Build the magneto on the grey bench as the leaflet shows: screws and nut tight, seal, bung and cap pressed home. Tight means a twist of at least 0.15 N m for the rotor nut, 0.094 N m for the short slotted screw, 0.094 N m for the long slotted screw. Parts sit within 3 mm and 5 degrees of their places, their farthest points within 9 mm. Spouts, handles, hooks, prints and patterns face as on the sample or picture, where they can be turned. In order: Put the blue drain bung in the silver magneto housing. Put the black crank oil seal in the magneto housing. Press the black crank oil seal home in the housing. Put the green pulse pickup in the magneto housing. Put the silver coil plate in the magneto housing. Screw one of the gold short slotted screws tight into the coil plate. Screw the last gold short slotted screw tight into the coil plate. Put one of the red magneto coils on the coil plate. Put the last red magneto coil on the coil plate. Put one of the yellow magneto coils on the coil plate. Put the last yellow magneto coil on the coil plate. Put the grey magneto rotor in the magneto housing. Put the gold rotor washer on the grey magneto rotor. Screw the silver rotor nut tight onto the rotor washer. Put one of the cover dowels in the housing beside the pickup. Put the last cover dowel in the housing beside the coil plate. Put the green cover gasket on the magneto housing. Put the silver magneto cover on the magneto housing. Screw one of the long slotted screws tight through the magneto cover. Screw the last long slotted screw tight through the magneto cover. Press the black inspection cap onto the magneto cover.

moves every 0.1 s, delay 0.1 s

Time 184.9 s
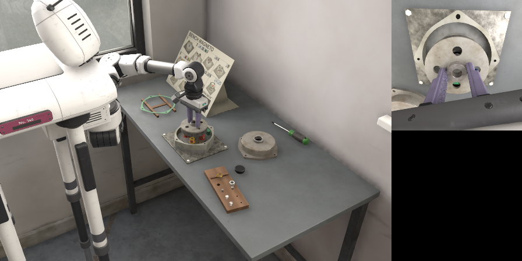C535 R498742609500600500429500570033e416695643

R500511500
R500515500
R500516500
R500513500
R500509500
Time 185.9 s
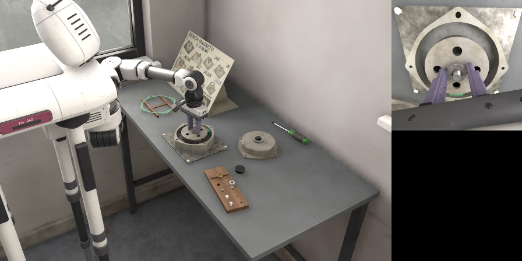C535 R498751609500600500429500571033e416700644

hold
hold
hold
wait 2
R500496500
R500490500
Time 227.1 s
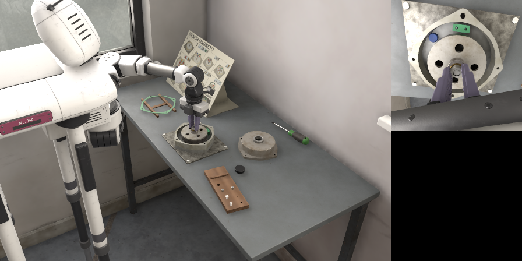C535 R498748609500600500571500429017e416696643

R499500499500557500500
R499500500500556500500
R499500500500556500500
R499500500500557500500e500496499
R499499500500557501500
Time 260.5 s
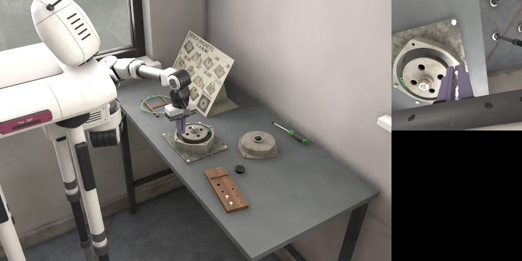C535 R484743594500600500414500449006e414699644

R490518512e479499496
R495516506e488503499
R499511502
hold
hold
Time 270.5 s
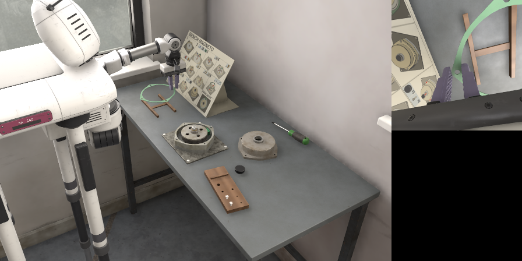C535 R474744688500600501412500453018e399700641

R518484452499522500500
R520495447499524500500
R520499445499525500500
R520501445499525500500
R520501445500525500500e505489499
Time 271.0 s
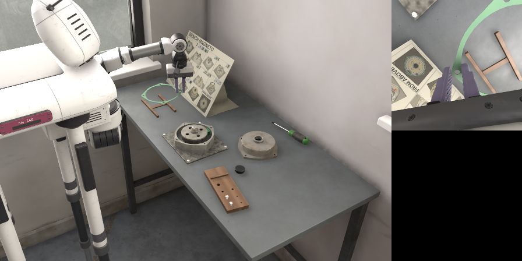C535 R483738663500600501400500491018e398696640

R520501445500525500500e510485499
R520500445499525500500
R520500445499525500500
R520500446499525500500
R520500445499525500500
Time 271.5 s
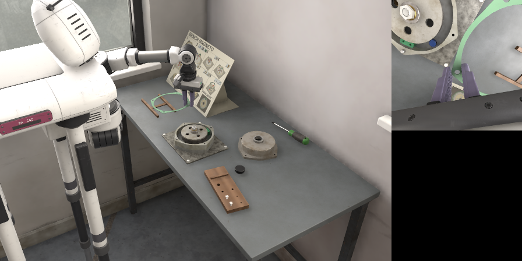C535 R493738635500600501406500535018e403692641

R520500445499525500500
R520501445500525500500
R520500446500525500500
R519501448500524500500
R518503451499522500500
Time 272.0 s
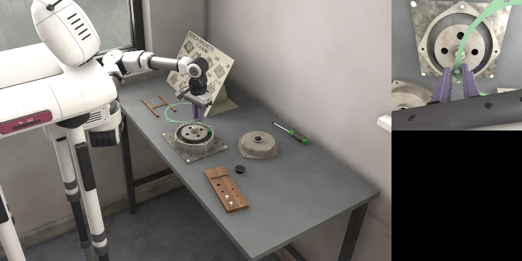C535 R503738607500600501431499572018e420692642

R515511460499518500500
R511519470499514500500
R505523484
R502521495500502500500
R500516500
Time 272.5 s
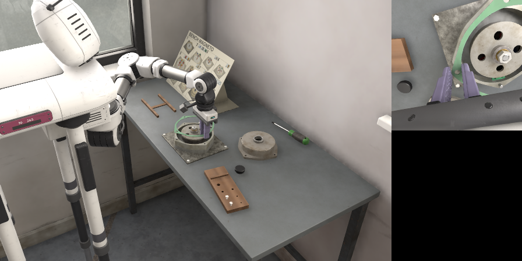C535 R509746591500600500450500587018e435695642

R500511500
R500506500
hold
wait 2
R500500500
R499502500
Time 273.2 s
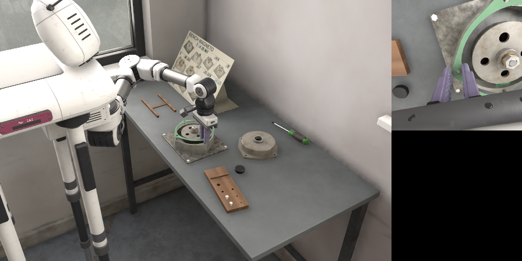C535 R509750591500600500450500587018e436697642

R499506500
R499508500
R500509500
R500508500
R500505500
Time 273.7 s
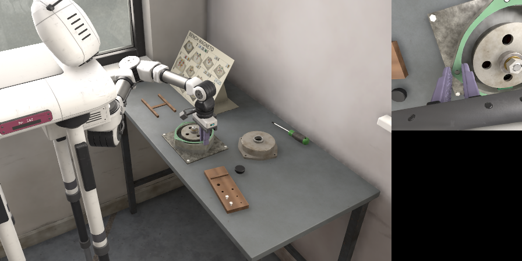C535 R509753591500600500450500587018e435699642

hold
hold
R500500500500500500510
R500500500500500500505
hold
hold
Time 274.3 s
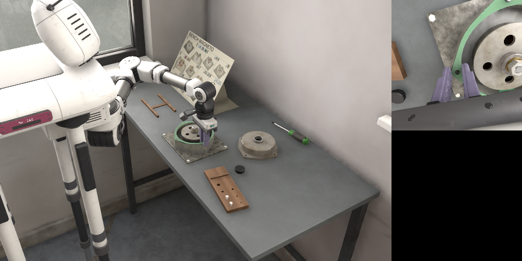C535 R509754591500600500450500587025e435699643

hold
hold
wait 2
R500488500
R502477500
R513472502
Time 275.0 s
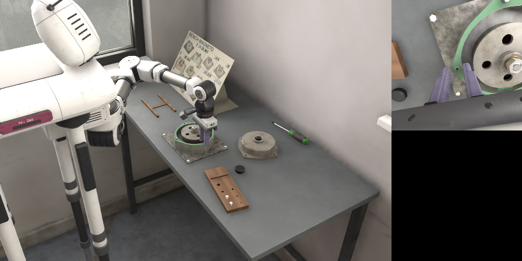C535 R509751591500600500450500587023e435698642

R526476504500500500531
R539485506
R547493508
R551498508
R552500508501500499500
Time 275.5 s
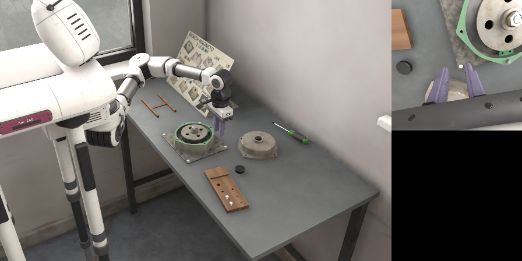C535 R526742593499600500450500587034e447694639

R552500508
R551500509
R549501509
R547503508
R540507506
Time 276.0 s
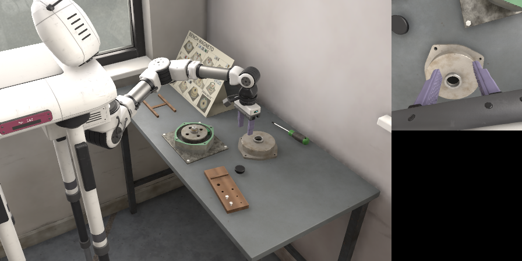C535 R551742597499600500450500587054e467695630

R531511505
R520513504
R510513502
R503509501
hold
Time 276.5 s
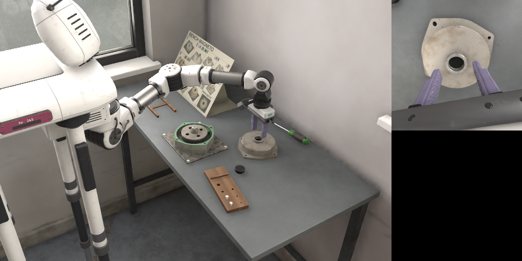C535 R563748599500600500450500587054e477698623

hold
hold
R500504499
R500509499
R500513499
R500514499
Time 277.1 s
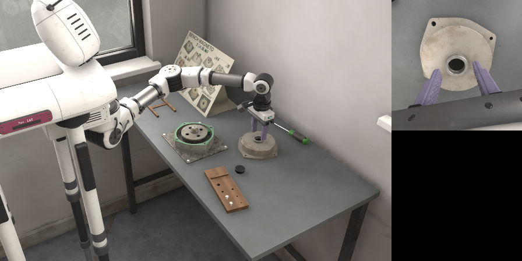C535 R563750599500600500450500587054e477699623

R500513499
R500510500
R500505501
R500502500
hold
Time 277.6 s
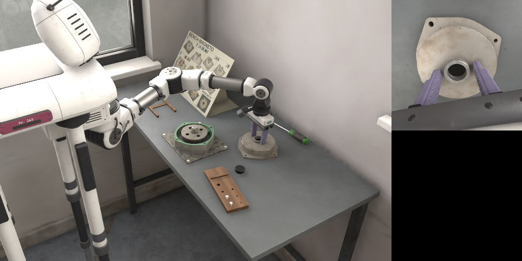C535 R563755598500600500450500587054e477702624

R500500500500500500460
R500500500500500500460
R500500500500500500460
R500500500500500500460
R500500500500500500490
R500500500500500500490
R500500500500500500490
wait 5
R500495500
R500488500
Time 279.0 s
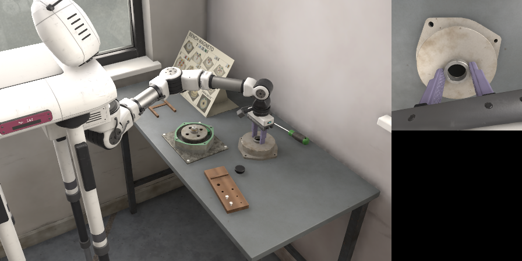C535 R563755598500600500450500587042e477702624

R500479500
R500472500
R499463500
R496456500
R484456502501502500500
